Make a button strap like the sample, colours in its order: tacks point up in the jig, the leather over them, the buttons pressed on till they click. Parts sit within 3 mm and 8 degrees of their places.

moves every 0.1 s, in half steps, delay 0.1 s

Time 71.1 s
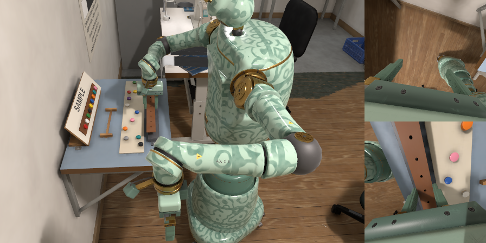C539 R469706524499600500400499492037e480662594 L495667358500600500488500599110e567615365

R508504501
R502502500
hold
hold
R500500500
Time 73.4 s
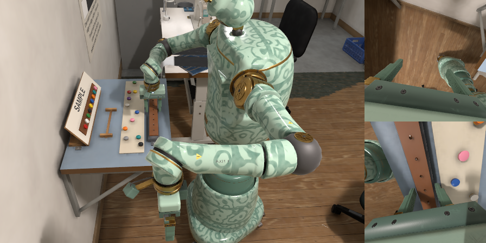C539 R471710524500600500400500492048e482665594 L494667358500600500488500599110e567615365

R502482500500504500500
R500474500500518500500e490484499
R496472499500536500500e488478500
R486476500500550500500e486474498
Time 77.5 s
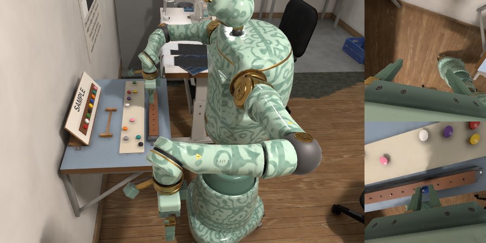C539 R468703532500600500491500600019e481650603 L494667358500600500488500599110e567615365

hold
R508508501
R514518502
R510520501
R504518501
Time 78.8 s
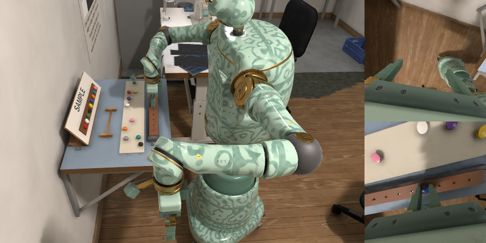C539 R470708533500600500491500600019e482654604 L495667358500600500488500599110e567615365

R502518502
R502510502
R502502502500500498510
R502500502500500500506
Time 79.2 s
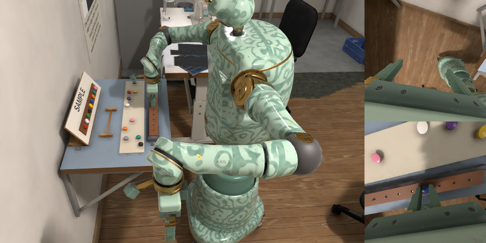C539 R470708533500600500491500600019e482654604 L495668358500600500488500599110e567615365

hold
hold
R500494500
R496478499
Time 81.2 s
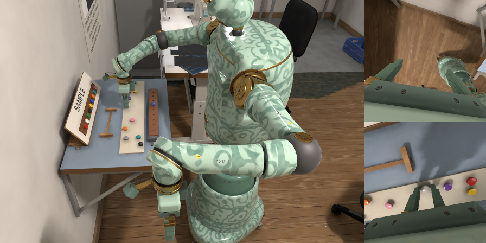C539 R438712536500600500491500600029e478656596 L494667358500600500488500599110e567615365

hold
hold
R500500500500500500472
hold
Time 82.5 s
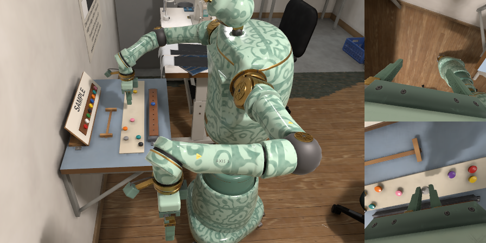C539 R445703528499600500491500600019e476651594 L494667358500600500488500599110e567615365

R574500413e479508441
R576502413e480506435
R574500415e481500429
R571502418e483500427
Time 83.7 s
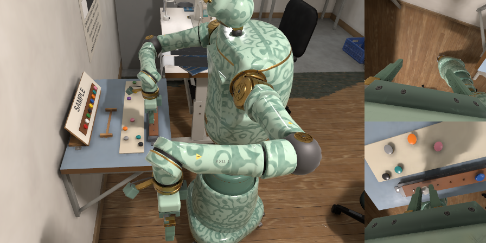C539 R471703496500600500491500600019e469651568 L494667358500600500488500599110e567615365

R514518502
R512522502
R504518501
R500516500
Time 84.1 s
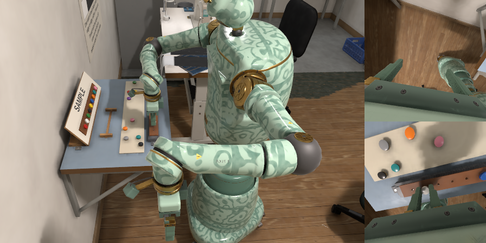C539 R473706497500600500491500600019e469653568 L494667358500600500488500599110e567615365

R500518500
R502518500
R502522502
R502524502
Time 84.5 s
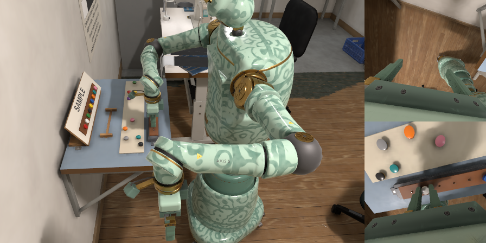C539 R473708496499600500491500600019e470655568 L495667358499600500488500599110e567615365

hold
hold
hold
R502512502
R502504502500500498510
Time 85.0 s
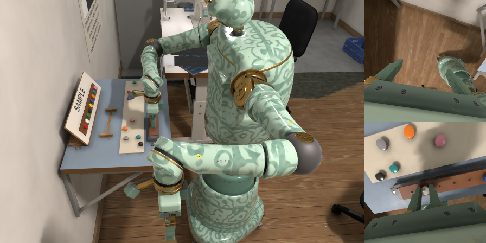C539 R473708496499600500491500600019e470655569 L495667358500600500488500599110e567615365

R502502502500500498506
hold
hold
R500494500
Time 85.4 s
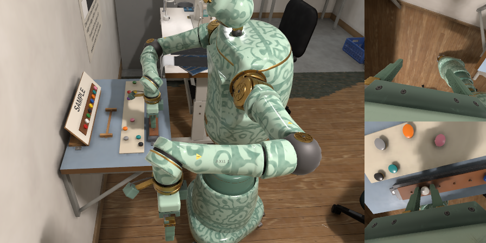C539 R473709497500600500491500600025e470655569 L494667358500600500488500599110e567615365

R500484500
R497472496
R479472475
R458480450500500500503e496492451
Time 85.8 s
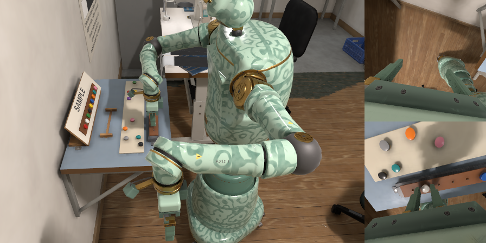C539 R472705496500600500491500600025e469653568 L494667358500600500488500599110e567615365

R446496437e502506436 L500500500
R444508436
R456512450
R470508466
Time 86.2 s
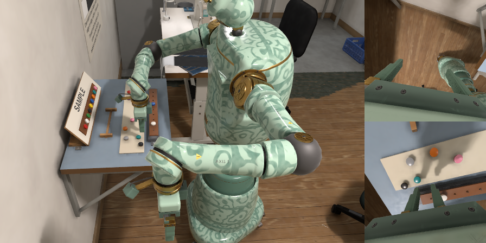C539 R461705483501600500491500600028e469652556 L494667358500600500488500599110e567615365

R484504484
hold
R500500500
hold
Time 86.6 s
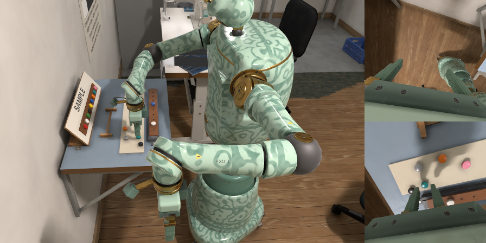C539 R458706480501600500491500600028e470653551 L494667358500600500488500599110e567615365

R502502500
R502520498
R502536498
R502534498
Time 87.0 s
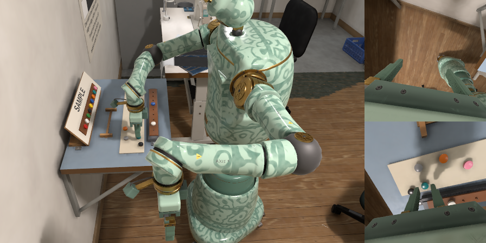C539 R458708480500600500491500600028e470654551 L494667358500600500488500599110e567615365

R502522500
R502512500
hold
hold
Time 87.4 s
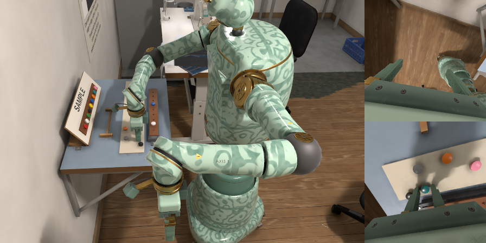C539 R459713480500600500491500600028e471657551 L494667358500600500488500599110e567615365

R500498500500500500472
hold
hold
hold
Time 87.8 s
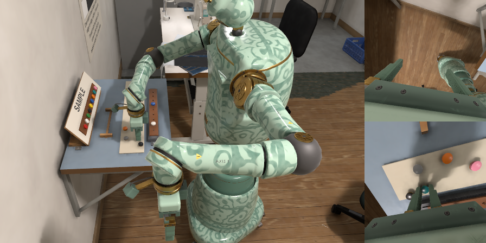C539 R459713480500600500491500600019e471657551 L494667358500600500488500599110e567615365

R502496500
R502480502
R501460506
R504450535
R508452566
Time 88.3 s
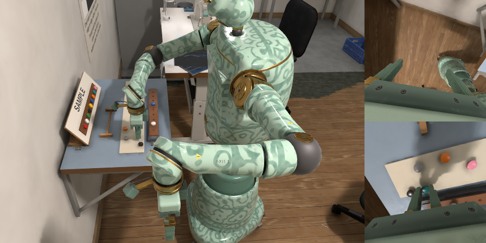C539 R459709480500600500491500600019e470655551 L494667358500600500488500599110e567615365

R510470592e492486592
R512488606e503500601
R512500610
R514502611
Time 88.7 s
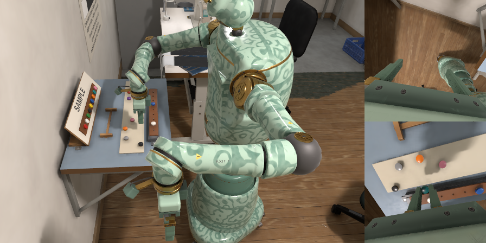C539 R460702497500600499491501600019e469651569 L494667358500600500488500599110e567615365

R514502611
R514502611e537500606
R514502611e545502603
R514502611
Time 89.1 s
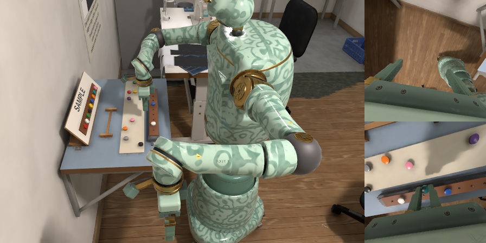C539 R463702520500600499491500600019e474651591 L494667358500600500488500599110e567615365

R514502611
R512502606
R511502586
R508502560
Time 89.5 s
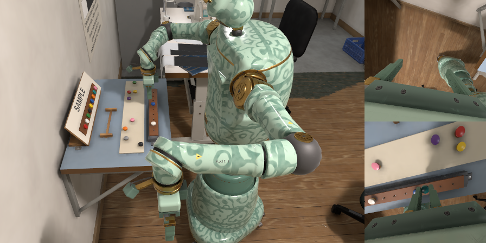C539 R466702542500600500491500600019e486649612 L494667358500600500488500599110e567615365

R504500531
R501500510
hold
hold
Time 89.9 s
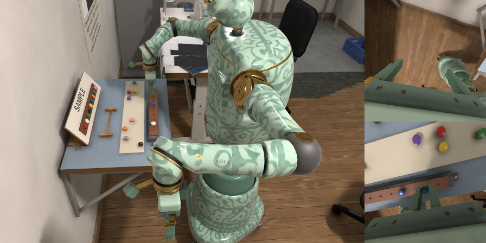C539 R467703551500600500491500600019e492648618 L494667358500600500488500599110e567615365

R508508501
R514518502
R512520502
R504518501
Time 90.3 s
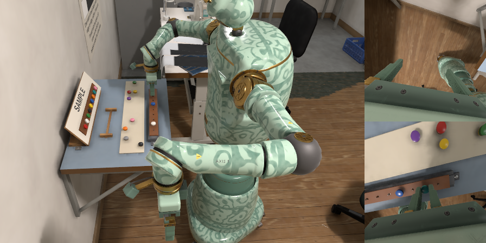C539 R468705551500600500491500600019e493649618 L494667358500600500488500599110e567615365

R502518500
R500518500
R500518500
R500524500
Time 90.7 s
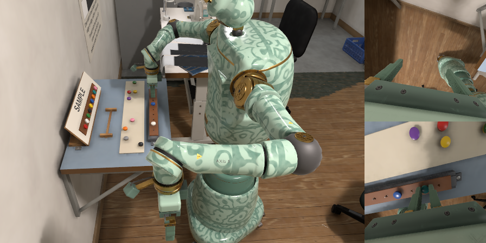C539 R468707551500600500491500600019e493650618 L495667358499600500488500599110e567615365

R502526500
hold
hold
hold
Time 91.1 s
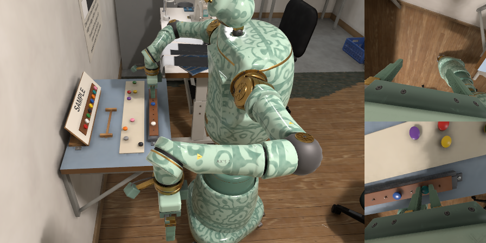C539 R468708551499600500491499600019e493651618 L495667358500600500488500599110e567615365

R502510502
R502502502500502498510
R502500500500502498506
hold
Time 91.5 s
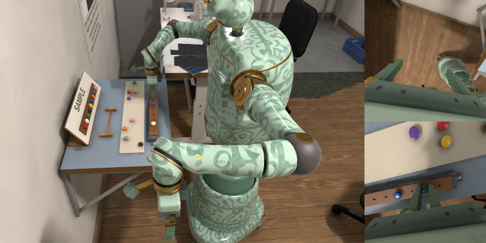C539 R468708551500600500492500600027e493651618 L494667358500600500488500599110e567615365

hold
R500496502
R498478504
R490462513
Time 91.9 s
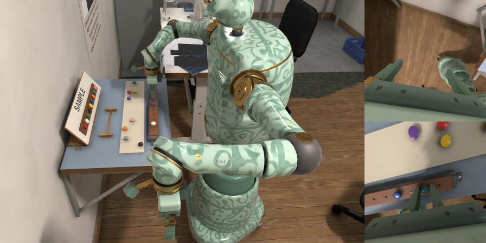C539 R468708551500600501492499600025e493651618 L494667358500600500488500599110e567615365

R466470542
R442490575500500500504
R429506594
R425512599
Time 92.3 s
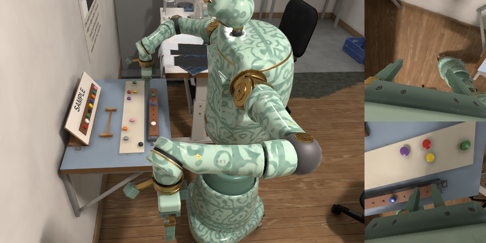C539 R460703562500600500492500600029e496646622 L494667358500600500488500599110e567615365

R425512597
R429512594500498502500
R444510575
R461508553
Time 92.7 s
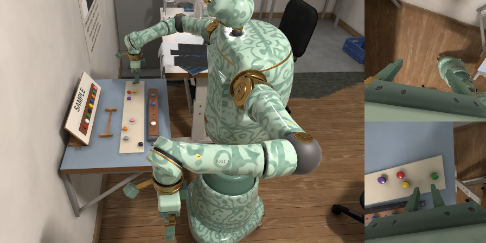C539 R445706582500600500491500600029e501645626 L494667358500600500488500599110e567615365

R481504526
hold
hold
R500500500
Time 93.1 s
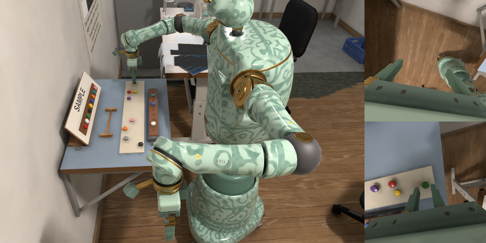C539 R441706586500600500491500600029e501646626 L494667358500600500488500599110e567615365

R500502500
R500516500
R500530502
R500530502
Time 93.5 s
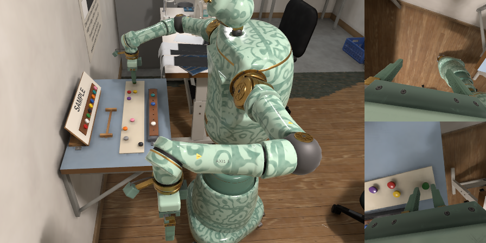C539 R441709587500600500491500600029e501646626 L494667358500600500488500599110e567615365

R502522502
R502510500
hold
R500500500
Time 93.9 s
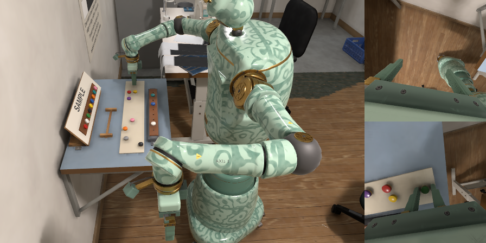C539 R441713587500600500491500600029e501648625 L494667358500600500488500599110e567615365

R500500500500500500471
hold
hold
hold
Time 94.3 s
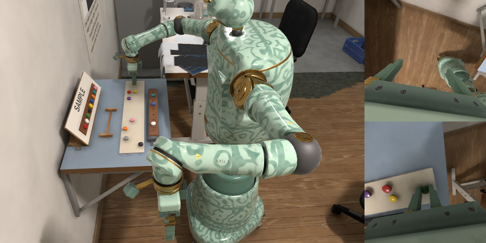C539 R441713587500600500491500600019e501648625 L494667358500600500488500599110e567615365

R500496500
R500478502
R502458496
R513448465
R525450433
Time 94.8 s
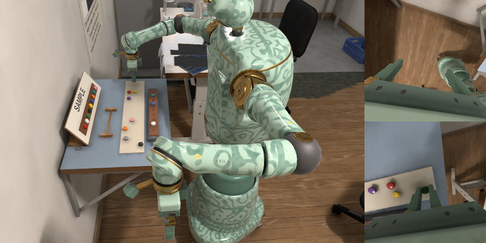C539 R441707586499600500491500600019e501646626 L494667358500600500488500599110e567615365

R534468410
R537488398
R540500394
R540502394
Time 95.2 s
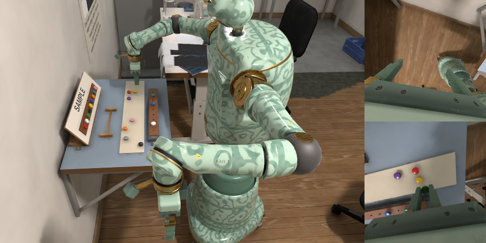C539 R448702566499600501491499600019e496646622 L494667358500600500488500599110e567615365

R540500394
R540500394e451518441
R540500394
R540500394
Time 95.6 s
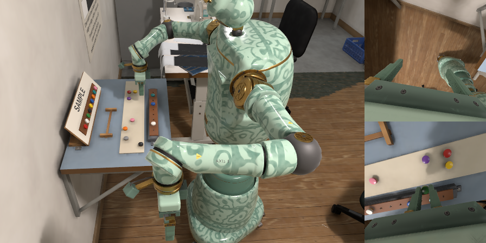C539 R456702544500600500491500600019e486648612 L494667358500600500488500599110e567615365

R540500394
R540502394500500500500
R538500396e459508408
R537500400e466508407
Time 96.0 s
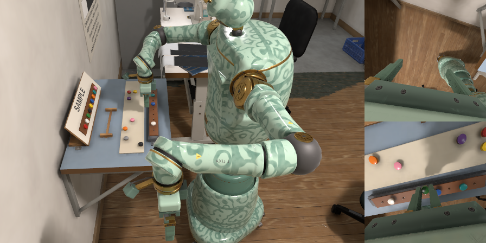C539 R464703522500600501491499600019e476650595 L494667358500600500488500599110e567615365

R531500417e476504422
R522500442e485502444
R512498469
hold
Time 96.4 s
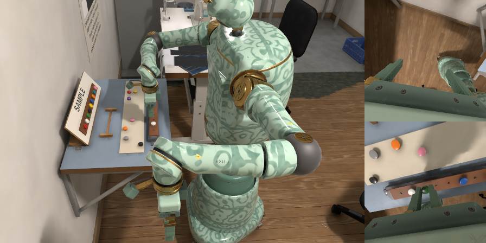C539 R470703506500600501491499600019e470651579 L494667358500600500488500599110e567615365

hold
hold
R508510501
R516520502
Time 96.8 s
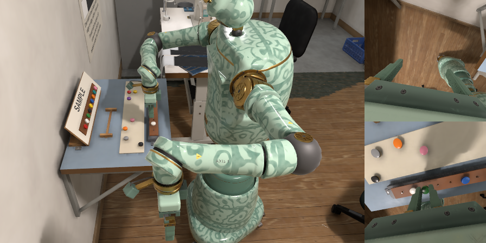C539 R470703505500600500491500600019e470651577 L494667358500600500488500599110e567615365

R514522502
R504516502
R500516502
R500518500
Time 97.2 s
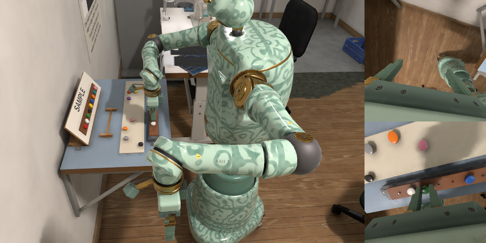C539 R472707506500600500491500600019e471654578 L494667358500600500488500599110e567615365

R502518500
R502522500
R502524500
hold
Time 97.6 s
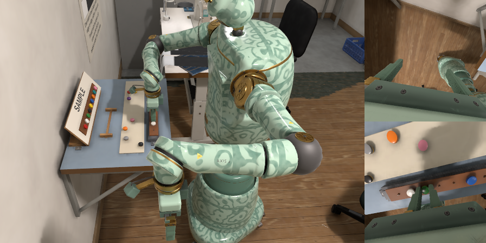C539 R472708506499600500491500600019e471655578 L495667358499600500488500599110e567615365

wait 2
R502512502
R502504502500502498510
R502502500500502498506
R500494500
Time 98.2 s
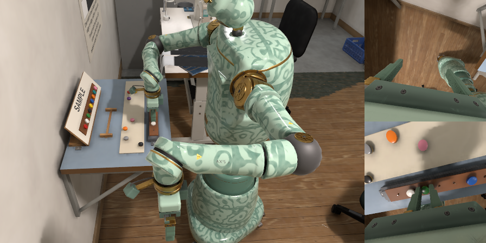C539 R472709506500600500491500600029e471655578 L494668358500600500488500599110e567615365

R498476500
R487462494e493478493
R449472477e493488477
R410494462500498500503e493500457
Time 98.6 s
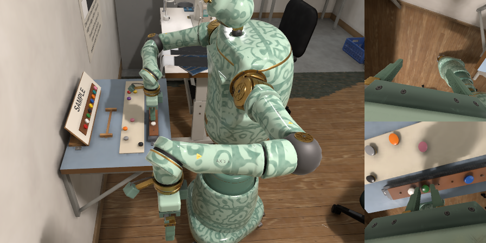C539 R471705505500600500492500600025e470652577 L495667358500600500488500599110e567615365

R391510456e495508443
R391516456e498512435
R414514465e499510443
R441510474
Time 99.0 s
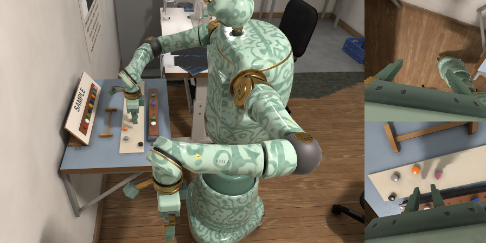C539 R451705497501600500491500600028e469653566 L494667358500600500488500599110e567615365

R469504488
hold
R500500500
hold
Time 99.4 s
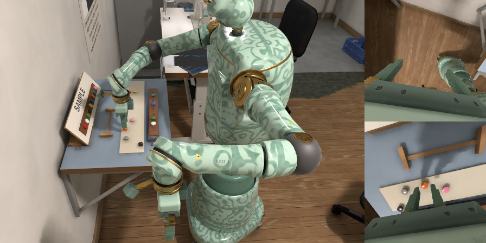C539 R443706494501600500491500600028e469653560 L494667358500600500488500599110e567615365

R500504500
R498518500
R498532498
R500530498
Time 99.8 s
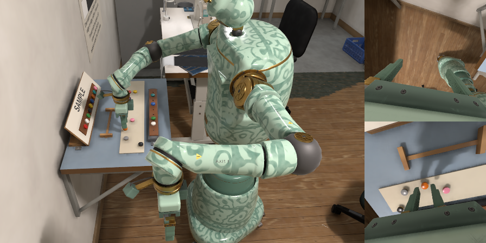C539 R442708493500600500491500600028e470654560 L494667358500600500488500599110e567615365

R500522500
hold
hold
hold
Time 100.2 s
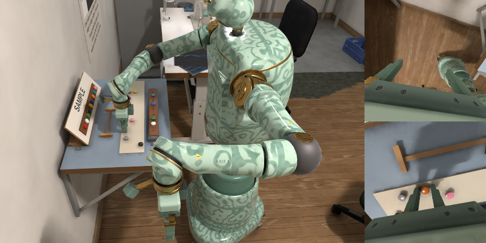C539 R442713493500600500491500600028e471657559 L494667358500600500488500599110e567615365

R502500500500500500472
hold
hold
hold
